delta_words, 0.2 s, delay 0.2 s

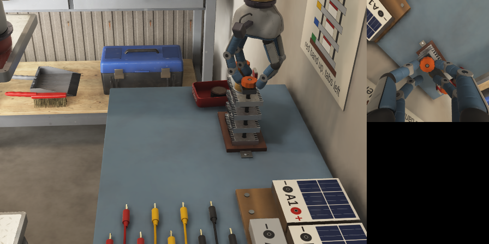R 145 453 879, 1 100 0, -85 1 52, 29, tips 19 -24 146, 18 21 147, -18 18 146, -18 -18 147. Camera 1455, 1 54 84, 100 -1 0

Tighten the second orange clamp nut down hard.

R right 8 near 11 cw 47 close 19t500510498i500488495m500489495r500511495
